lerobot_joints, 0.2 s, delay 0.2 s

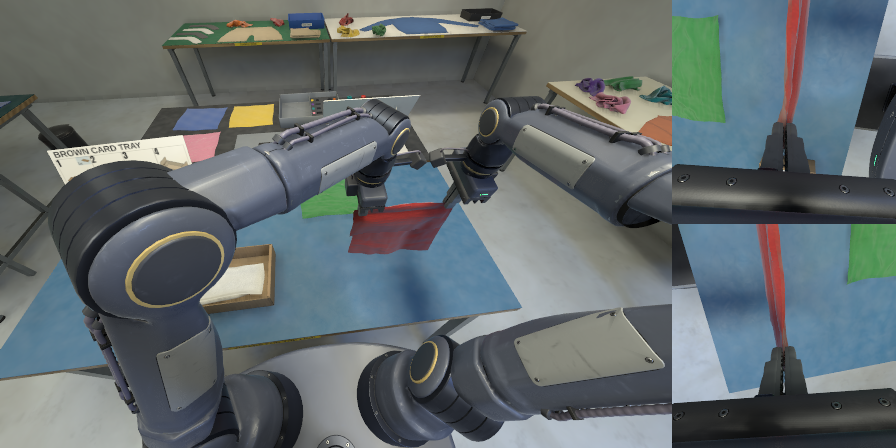R joints 36 0 31 99 -20 70 -91, 406 -329 319, 16 0 -99, 99 -2 16, 2. L joints -60 40 -15 75 -11 75 -41, 409 -120 319, 16 0 -99, -99 2 -16, 2. Torso joints 508. Base. Camera 47 -11 735, 62 -8 -78, -13 -99 0
{"right_j1.pos": 35.8, "right_j2.pos": 0.2, "right_j3.pos": 30.7, "right_j4.pos": 98.9, "right_j5.pos": -20.2, "right_j6.pos": 70.4, "right_j7.pos": -90.6, "right_grip.pos": 2, "left_j1.pos": -60.4, "left_j2.pos": 39.8, "left_j3.pos": -14.9, "left_j4.pos": 74.9, "left_j5.pos": -11.2, "left_j6.pos": 74.9, "left_j7.pos": -40.8, "left_grip.pos": 2, "t1.pos": 507.5, "forward.pos": 0.0, "left.pos": 0.0, "turn_left.pos": 0.0}

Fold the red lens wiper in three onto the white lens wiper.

{"right_j1.pos": 30.5, "right_j2.pos": -0.2, "right_j3.pos": 34.9, "right_j4.pos": 102.4, "right_j5.pos": -21.7, "right_j6.pos": 70.7, "right_j7.pos": -80.2, "right_grip.pos": 0, "left_j1.pos": -58.8, "left_j2.pos": 31.8, "left_j3.pos": -15.8, "left_j4.pos": 84.6, "left_j5.pos": -13.3, "left_j6.pos": 72.4, "left_j7.pos": -43.0, "left_grip.pos": 1, "t1.pos": 507.5, "forward.pos": 0.0, "left.pos": 0.0, "turn_left.pos": 0.0}
